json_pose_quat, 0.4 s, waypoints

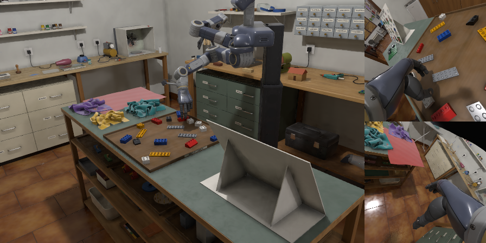R 303 -500 310, 0 0 -100, 100 0 0, 96, tips 15 -12 123, 21 106 124, 4 106 125, -13 107 122, -28 104 102. L 399 293 76, 0 1 -100, 28 -96 -1, 43, tips 15 -18 124, 24 -76 126, 7 -76 125, -10 -40 66, -22 -39 60. Base. Camera 171 1853 707, 14 -91 -39, -99 -13 -5
{"right": {"position": [0.303, -0.500, 0.310], "rotation": [0.001, -0.707, -0.707, -0.001], "gripper": 0.096, "thumb": [0.015, -0.012, 0.123], "index": [0.021, 0.106, 0.124], "middle": [0.004, 0.106, 0.125], "ring": [-0.013, 0.107, 0.122], "little": [-0.028, 0.104, 0.102]}, "left": {"position": [0.399, 0.293, 0.076], "rotation": [0.003, -0.990, -0.144, -0.003], "gripper": 0.043, "thumb": [0.015, -0.018, 0.124], "index": [0.024, -0.076, 0.126], "middle": [0.007, -0.076, 0.125], "ring": [-0.010, -0.040, 0.066], "little": [-0.022, -0.039, 0.060]}, "base": [0.000, 0.000, 0.000]}

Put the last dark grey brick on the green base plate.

{"left": {"position": [0.494, 0.211, 0.071], "rotation": [0.000, -0.991, -0.136, 0.001], "index": [0.024, -0.076, 0.125], "little": [-0.021, -0.039, 0.060]}}
